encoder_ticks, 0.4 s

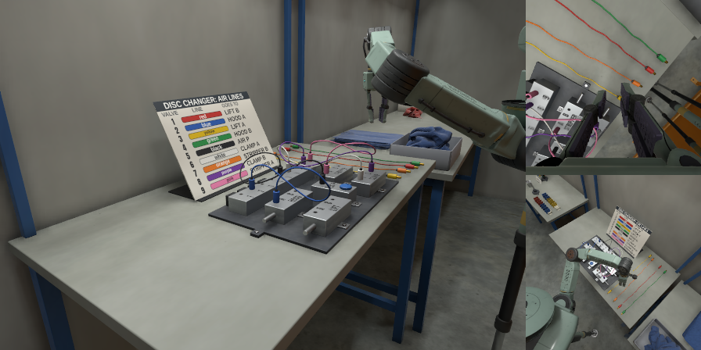R joints -18 116 68 101 56 102 -13, 540 -291 189, -5 -4 -100, -99 -16 6, 24. Torso joints 603. Base. Camera 675 902 362, 20 -93 -31, -98 -21 -2
1848,3367,2826,3201,2689,3203,1905,24,603,0,0,2048

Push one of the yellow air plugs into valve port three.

1839,3346,2985,3206,2534,3210,1609,24,603,0,0,2048
